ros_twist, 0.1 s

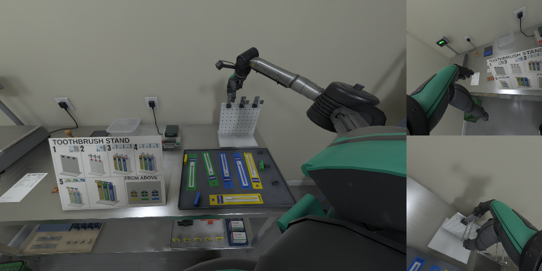R 585 -529 306, 0 -1 -100, 87 -49 1, 64, tips 14 5 124, 24 84 125, 6 84 125, -11 43 56, -22 42 51. L 459 291 485, 0 1 -100, -100 0 0, 96, tips 15 12 123, 21 -106 124, 4 -106 125, -13 -107 122, -28 -104 102. Base. Head -31 39. Camera 75 -45 602, 66 -41 -63, -52 -85 0

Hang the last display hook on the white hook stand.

right_twist: {linear: {x: -0.001, y: 0.001, z: -0.037}, angular: {x: 0.00, y: 0.00, z: 0.00}}
right_gripper: {position: 0.050}
right_thumb: {thumb_x: 0.000, thumb_y: 0.000, thumb_z: 0.000}
right_index: {index_x: 0.000, index_y: 0.000, index_z: 0.000}
right_middle: {middle_x: 0.000, middle_y: 0.000, middle_z: 0.000}
right_ring: {ring_x: 0.000, ring_y: 0.000, ring_z: 0.000}
right_little: {little_x: 0.000, little_y: 0.000, little_z: 0.000}
left_twist: {linear: {x: 0.000, y: 0.000, z: 0.000}, angular: {x: 0.00, y: 0.00, z: 0.00}}
left_gripper: {position: 0.096}
left_thumb: {thumb_x: 0.000, thumb_y: 0.000, thumb_z: 0.000}
left_index: {index_x: 0.000, index_y: 0.000, index_z: 0.000}
left_middle: {middle_x: 0.000, middle_y: 0.000, middle_z: 0.000}
left_ring: {ring_x: 0.000, ring_y: 0.000, ring_z: 0.000}
left_little: {little_x: 0.000, little_y: 0.000, little_z: 0.000}
cmd_vel: {linear: {x: 0.000, y: 0.000}, angular: {z: 0.00}}
head: {pan: 0.00, tilt: 0.00}
